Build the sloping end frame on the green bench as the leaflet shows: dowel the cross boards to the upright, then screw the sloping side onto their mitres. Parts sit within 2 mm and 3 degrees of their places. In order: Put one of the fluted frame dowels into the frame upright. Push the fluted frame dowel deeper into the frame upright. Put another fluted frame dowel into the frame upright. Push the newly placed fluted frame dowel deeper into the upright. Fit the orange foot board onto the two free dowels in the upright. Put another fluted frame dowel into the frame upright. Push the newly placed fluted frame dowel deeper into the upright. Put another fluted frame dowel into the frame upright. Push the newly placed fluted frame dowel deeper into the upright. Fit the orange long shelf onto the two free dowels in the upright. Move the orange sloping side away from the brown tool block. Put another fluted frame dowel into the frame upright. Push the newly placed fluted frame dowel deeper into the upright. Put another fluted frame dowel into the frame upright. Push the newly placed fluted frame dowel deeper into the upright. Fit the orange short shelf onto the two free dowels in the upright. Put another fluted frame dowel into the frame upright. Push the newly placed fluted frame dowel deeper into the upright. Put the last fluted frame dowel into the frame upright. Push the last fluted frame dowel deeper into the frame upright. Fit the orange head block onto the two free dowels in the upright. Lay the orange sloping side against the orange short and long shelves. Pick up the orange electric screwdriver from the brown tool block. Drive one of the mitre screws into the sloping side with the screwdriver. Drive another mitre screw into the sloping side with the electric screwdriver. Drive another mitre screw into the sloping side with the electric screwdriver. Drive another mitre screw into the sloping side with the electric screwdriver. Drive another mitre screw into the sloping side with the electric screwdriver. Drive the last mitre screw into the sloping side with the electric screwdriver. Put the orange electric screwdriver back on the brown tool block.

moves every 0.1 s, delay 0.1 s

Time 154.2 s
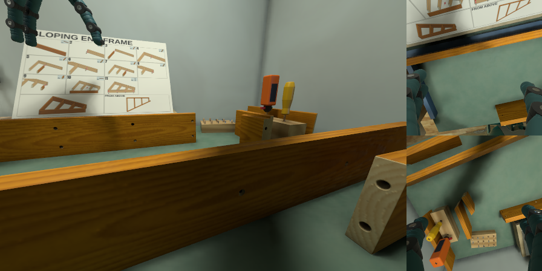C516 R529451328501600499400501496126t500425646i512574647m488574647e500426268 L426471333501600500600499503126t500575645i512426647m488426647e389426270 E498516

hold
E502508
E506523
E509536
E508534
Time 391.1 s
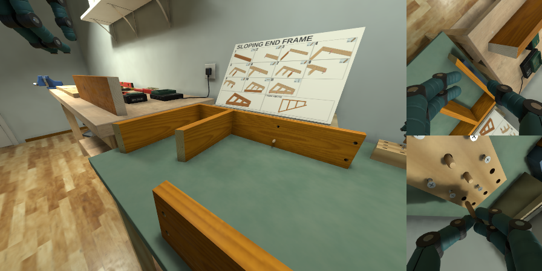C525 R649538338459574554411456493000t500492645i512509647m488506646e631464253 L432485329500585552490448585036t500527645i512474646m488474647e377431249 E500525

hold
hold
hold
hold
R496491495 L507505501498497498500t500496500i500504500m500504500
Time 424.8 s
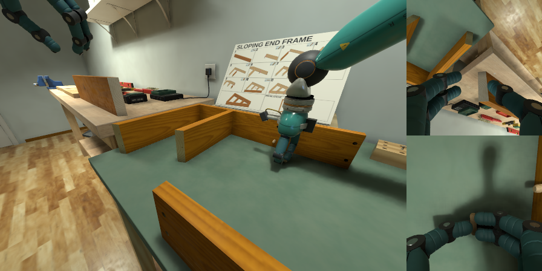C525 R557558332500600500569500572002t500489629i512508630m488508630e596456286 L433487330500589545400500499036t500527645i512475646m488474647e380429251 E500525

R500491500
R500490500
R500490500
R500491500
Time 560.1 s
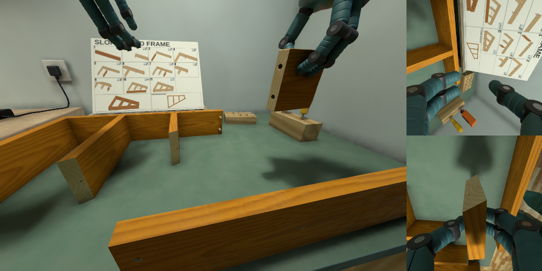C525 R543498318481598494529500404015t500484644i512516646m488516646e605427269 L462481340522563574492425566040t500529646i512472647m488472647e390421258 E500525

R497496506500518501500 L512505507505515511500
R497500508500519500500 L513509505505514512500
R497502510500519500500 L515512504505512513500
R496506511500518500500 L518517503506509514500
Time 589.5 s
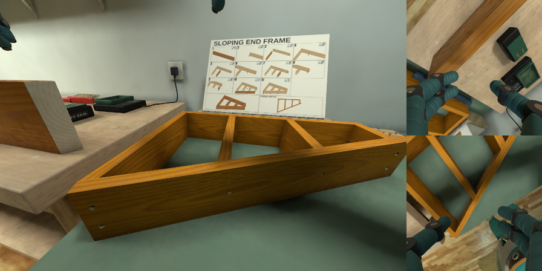C525 R516477306503600496570495429065t500458646i512541647m488541647e579415275 L413486321500594535451470582044t500531645i512470647m488470647e371435239 E500525

R551488513507495488500
R550488513507496488500
R550488513507496488500
R550488513507495488500e521497484
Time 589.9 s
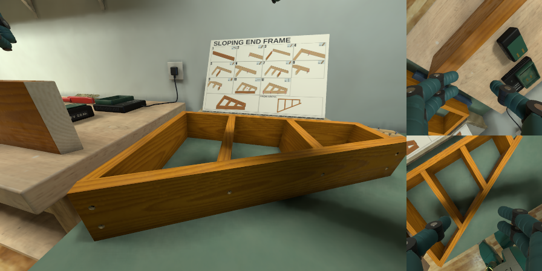C525 R538472312520598507574490433065t500458646i512541647m488541647e589413269 L413486321500594535451470582044t500531645i512470647m488470647e371435239 E500525

R551488512507495488500e520497483
R551489512507495488500e521500484
R550490512507496489500e522503485
R550492512507497489500e521504485
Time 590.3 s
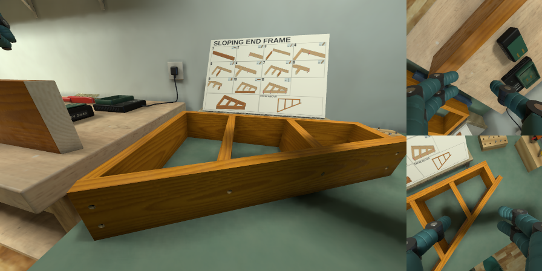C525 R561466318535592519576484438065t500458646i512541647m488541647e599412262 L413486321500594535451470582044t500531645i512470647m488470647e371435239 E500525

R550500511507501488500
R548509509507506487500
R546518507507510488500
R546525506508513488500
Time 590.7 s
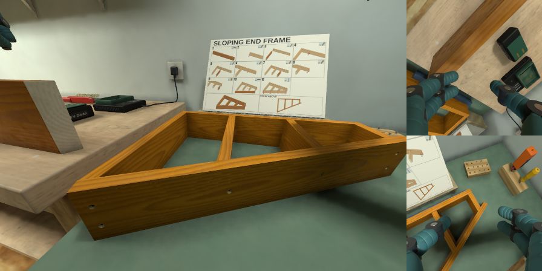C525 R582467322551582526570477433065t500458646i512541647m488541647e607415257 L413486321500594535451470582044t500531645i512470647m488470647e371435239 E500525

R546528505508515488500
R546529505507516488500e505511505
R546529505507515488500
R545528506508515488500
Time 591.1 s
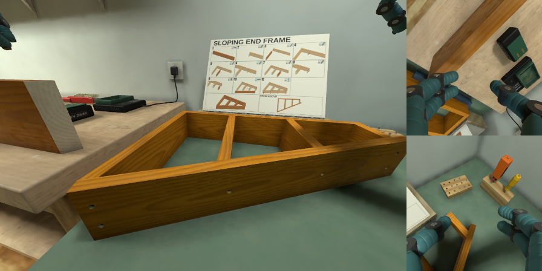C525 R603479324570569520549475417065t500458646i512541647m488541647e611421258 L413486321500594535451470582044t500531645i512470647m488470647e371435239 E500525

R546529506508515488500
R546530506507515488500
R546529505507515488500
R546528505508515488500e496518517
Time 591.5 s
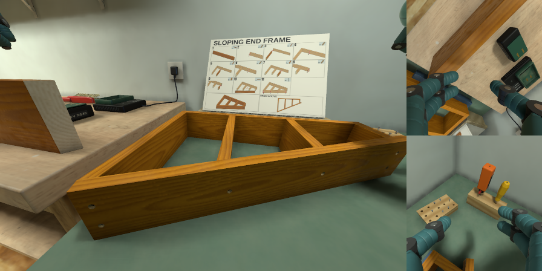C525 R623491326584553509525478406065t500458646i512541647m488541647e612428263 L413485321500594535451470582044t500531645i512470647m488470647e371435239 E500525

R546528506508515488500
R546528507507514488500
R548527506507514489500
R549525506507513490500e498537516
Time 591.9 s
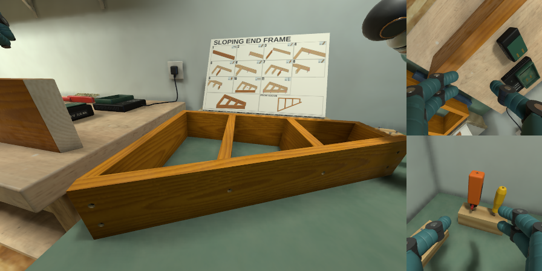C525 R644502328593537494500486401065t500458646i512541647m488541647e610437271 L413485321500594535451470582044t500531645i512470647m488470647e371435239 E500525

R549523506507512490500e498541514
R548522506506511491500
R540519505504509493500
R529512504504506495500e496532508
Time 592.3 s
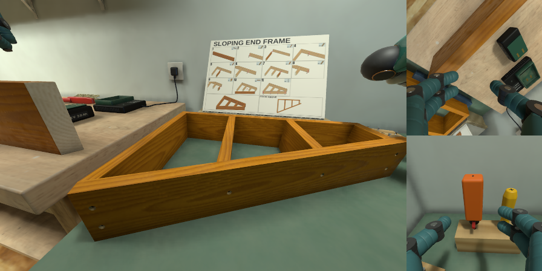C525 R665513330595525480480497402065t500458646i512541647m488541647e608455278 L413486321500594535451470582044t500531645i512470647m488470647e371435239 E500525

R514506503502503497500e499520503
R504503501e500508500
hold
R500499500
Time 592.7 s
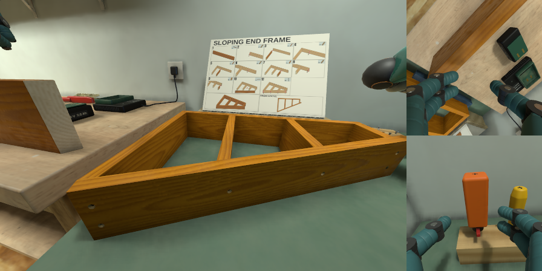C525 R670514331595521476476500403065t500458646i512541647m488541647e607465281 L413485321500594535451470582044t500531645i512470647m488470647e371435239 E500525

hold
R504502498
R509503496t500504500i500496500m500496500
R514505493499499499500t500505500i500495500m500495500
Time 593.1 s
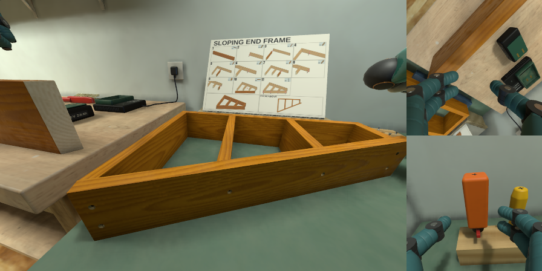C525 R671515330595521476476500403065t500458646i512541647m488541647e607465280 L413486321500594535451470582044t500531645i512470647m488470647e371435239 E500525

R517506493t500505500i500495500
R518505493t500504500
R517504495t500512498i500491499m500491499
R517503496500500499500t500501500i500499500m500499500
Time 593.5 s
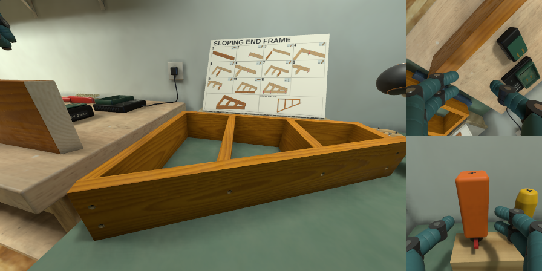C525 R678517328595520477477499403055t500464646i512536647m488536647e609466278 L413486321500594535451470582044t500531645i512470647m488470647e371435239 E500525

R516504497t500498500
R513503497
R509502497
R505500499
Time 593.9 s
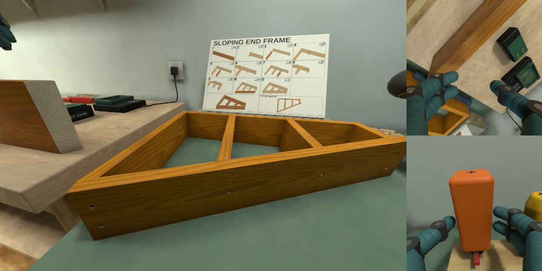C525 R685519326595520477477499403053t500465645i512535647m488535647e610469278 L413486321500594535451470582044t500531645i512470647m488470647e371435239 E500525

hold
hold
Rt500504500i500496500m500496500
Rt500505500i500495500m500495500
Rt500505500i500495500m500495500
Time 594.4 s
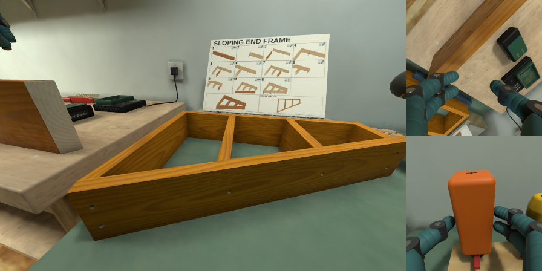C525 R685519326595520477477499403051t500466645i512534647m488534647e611470277 L413486321500594535451470582044t500531645i512470647m488470647e371435239 E500525

Rt500505500i500495500m500495500
Rt500505500i500495500m500495500
Rt500505500i500495500m500494500
Rt500502500i500498500m500498500
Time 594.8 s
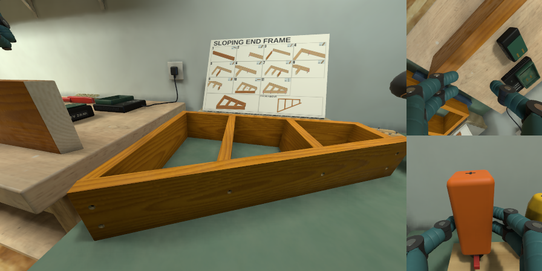C525 R685519326595520477477499403040t500471646i512528647m488528647e611469277 L413486321500594535451470582044t500531645i512470647m488470647e371435239 E500525

Rt500513496i500490497m500490497
Rt500527489i500479493m500479493
Rt500536482i500471489m500471489
Rt500535483
Rt500535483i500471489m500471489
hold
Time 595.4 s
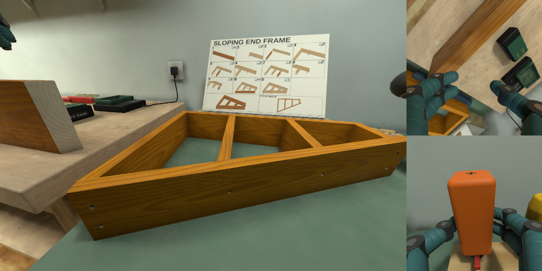C525 R686519326595520477477499403035t500474644i512527646m488527646e611469277 L413486321500594535451470582044t500531645i512470647m488470647e371435239 E500525

Rt500534484
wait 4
R499499499
hold
hold
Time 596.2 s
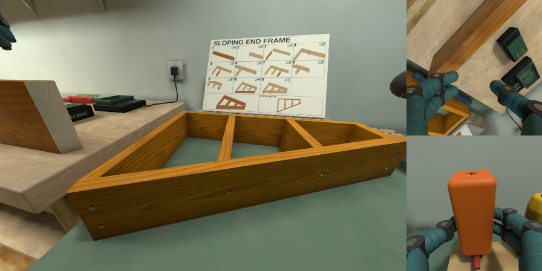C525 R685518326595520477477499403035t500474644i512527646m488527646e611469277 L413486321500594535451470582044t500531645i512470647m488470647e371435239 E500525

hold
R500498500
R500495500
R500490500
R499486500
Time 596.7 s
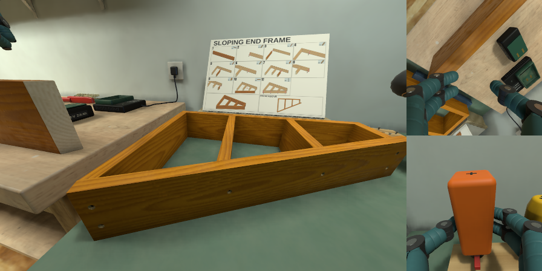C525 R685517326595520477477499403035t500474644i512527646m488527646e611468277 L413486321500594535451470582044t500531645i512470647m488470647e371435239 E500525

R499480500
R500475500
R500473500
R499473500
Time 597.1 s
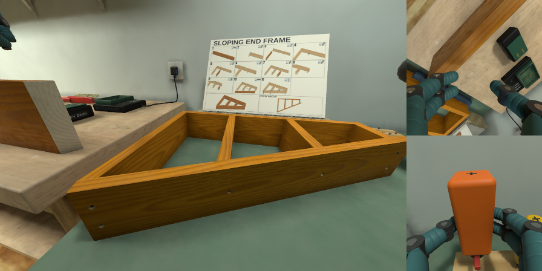C525 R685508326595520477477499403035t500474644i512527646m488527646e613463276 L413486321500594535451470582044t500531645i512470647m488470647e371435239 E500525

R499474500
R500478500
R500485500
R500490500
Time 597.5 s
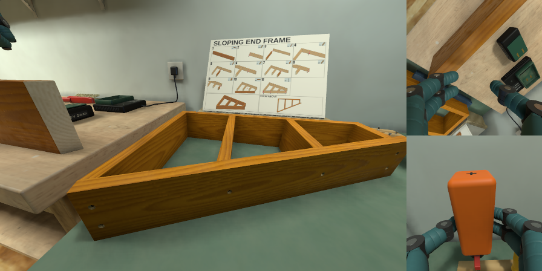C525 R685499326595520477477499403035t500474644i512527646m488527646e614456273 L413486321500594535451470582044t500531645i512470647m488470647e371435239 E500525

hold
R499498500
hold
hold
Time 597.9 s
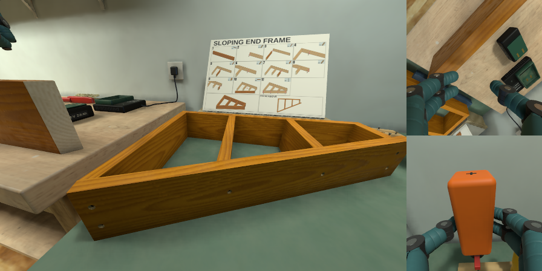C525 R685497326595520477477499403035t500474644i512527646m488527646e615455273 L413486321500594535451470582044t500531645i512470647m488470647e371435239 E500525

R500488500
R500475500
R499462501500498500500
R498456505500496500500
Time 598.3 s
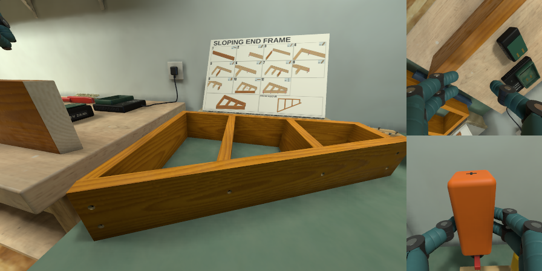C525 R685490326595520477477499403035t500474644i512527646m488527646e615452272 L413486321500594535451470582044t500531645i512470647m488470647e371435239 E500525

R496460516500491501500
R493469529500484501500e499481494
R491478539500479500500e498484494
R489483545500476500500
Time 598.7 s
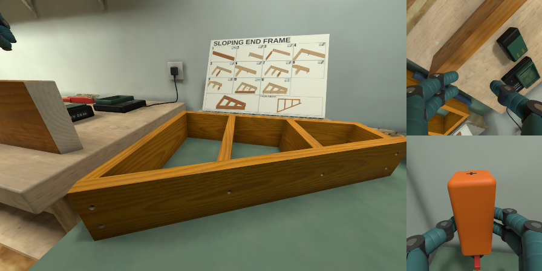C525 R683475336598521494494499400035t500474644i512527646m488527646e616443268 L413486321500594535451470582044t500531645i512470647m488470647e371435239 E500525

R489489546500475500500
R489493543501476500500
R488507535501480501500
R486523527500485501500
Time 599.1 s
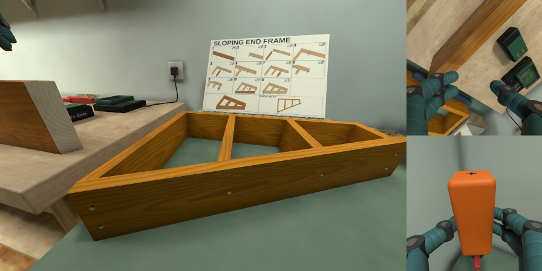C525 R678471355594521528529500404035t500474644i512527646m488527646e616440267 L413486321500594535451470582044t500531645i512470647m488470647e371435239 E500525

R485538520500491501500
R484547515501494501500
R484550512501495500500
R484547511500496500500
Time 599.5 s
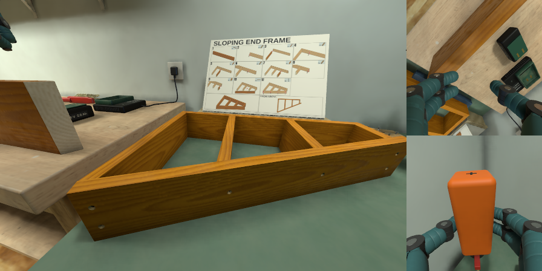C525 R672489364589522540541500409035t500474644i512527646m488527646e615446270 L413486321500594535451470582044t500531645i512470647m488470647e371435239 E500525

R484535511500496501500e490515514
R485521510500496501500
R491509506
hold
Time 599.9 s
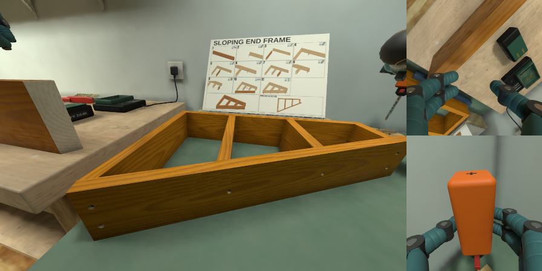C525 R665502368586523545546501411035t500474644i512527646m488527646e611453275 L413486321500594535451470582044t500531645i512470647m488470647e371435239 E500525

hold
hold
R499504500m500470488
R498508500
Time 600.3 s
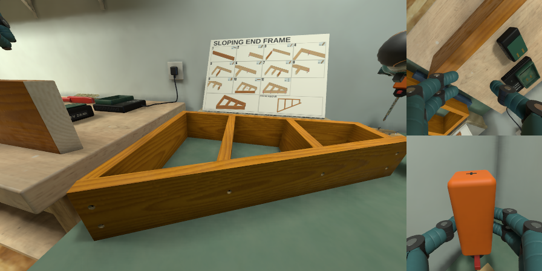C525 R665503368586523545546501411035t500474644i512527646m488527646e611454276 L413486321500594535451470582044t500531645i512470647m488470647e371435239 E500525

R498509500
R499507499
R500506499
R500505500
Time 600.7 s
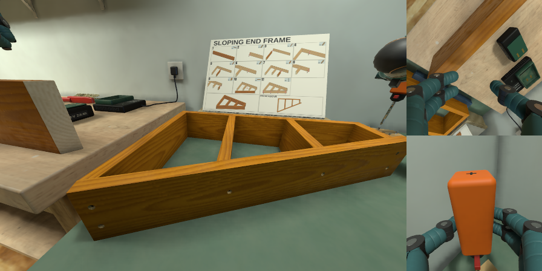C525 R665506368586523545546501411035t500474644i512527646m488527646e610456277 L413486321500594535451470582044t500531645i512470647m488470647e371435239 E500525

R499504500
R499503500
R500503500
R500503500
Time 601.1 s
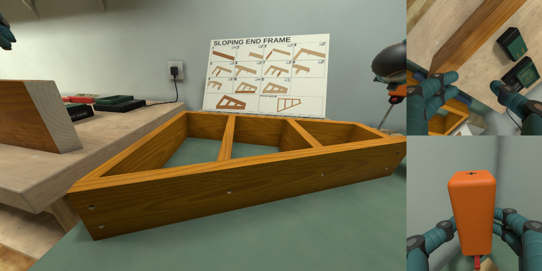C525 R664508369586523545546501411035t500474644i512527646m488527646e610457277 L413486321500594535451470582044t500531645i512470647m488470647e371435239 E500525

R500504499
R500505499
hold
hold
